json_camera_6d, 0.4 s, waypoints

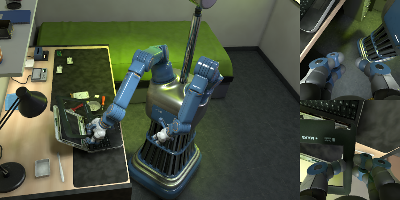R -305 184 1502, -66 57 49, 34 81 -49, 11, tips 0 -18 108, 15 15 111, -15 15 111. L 50 206 1637, -48 34 81, 71 -39 59, 20, tips 0 22 116, 15 -20 117, -15 -20 117. Camera 1324, 9 -74 -67
{"right": {"position": [-0.305, 0.184, 1.502], "rotation": [0.672, 0.155, 0.724, 0.337, 0.807, -0.485], "gripper": 0.011, "thumb": [0.000, -0.018, 0.108], "index": [0.015, 0.015, 0.111], "middle": [-0.015, 0.015, 0.111]}, "left": {"position": [0.050, 0.206, 1.637], "rotation": [-0.520, -0.853, 0.056, 0.708, -0.393, 0.586], "gripper": 0.020, "thumb": [0.000, 0.022, 0.116], "index": [0.015, -0.020, 0.117], "middle": [-0.015, -0.020, 0.117]}}

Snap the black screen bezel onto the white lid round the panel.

{"right": {"position": [-0.351, 0.198, 1.522], "rotation": [0.669, 0.387, 0.635, 0.152, 0.765, -0.626], "gripper": 0.000, "thumb": [0.000, -0.007, 0.099], "index": [0.016, 0.008, 0.106], "middle": [-0.015, 0.008, 0.107]}, "left": {"position": [0.050, 0.206, 1.637], "rotation": [-0.520, -0.853, 0.056, 0.708, -0.393, 0.586], "gripper": 0.020, "thumb": [0.000, 0.022, 0.116], "index": [0.015, -0.020, 0.118], "middle": [-0.015, -0.020, 0.117]}}
